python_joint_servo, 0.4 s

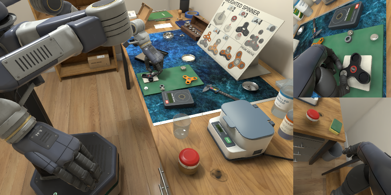R joints 11 100 89 124 -65 -100 -112, 267 -470 187, 0 0 -100, 94 -34 0, 96, tips 15 -12 123, 21 106 124, 4 106 125, -13 107 122, -28 104 102. L joints 50 47 -79 92 55 -64 -13, 509 119 21, -1 0 -100, -70 72 1, 6, tips 18 -32 106, 18 -62 108, 6 -44 74, -10 -40 65, -22 -40 57. Torso joints 503. Base. Camera 429 -732 594, 3 76 -65, 100 -9 -5
right.servo_j([0.185, 1.746, 1.560, 2.159, -1.133, -1.746, -1.961])
right.gripper.move(0.096)
right.move_thumb(0.015, -0.012, 0.123)
right.move_index(0.021, 0.106, 0.124)
right.move_middle(0.004, 0.106, 0.125)
right.move_ring(-0.013, 0.107, 0.122)
right.move_little(-0.028, 0.104, 0.102)
left.servo_j([0.868, 0.824, -1.375, 1.612, 0.955, -1.113, -0.219])
left.gripper.move(0.006)
left.move_thumb(0.018, -0.032, 0.106)
left.move_index(0.018, -0.062, 0.108)
left.move_middle(0.006, -0.044, 0.074)
left.move_ring(-0.010, -0.040, 0.065)
left.move_little(-0.022, -0.040, 0.057)
torso.move(0.503)
base.move(0.000, 0.000, 0.000)

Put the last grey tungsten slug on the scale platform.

left.servo_j([0.861, 0.843, -1.354, 1.636, 0.961, -1.141, -0.194])
left.gripper.move(0.007)
left.move_thumb(0.018, -0.031, 0.106)
left.move_index(0.018, -0.063, 0.108)
left.move_ring(-0.010, -0.040, 0.066)
left.move_little(-0.021, -0.039, 0.059)
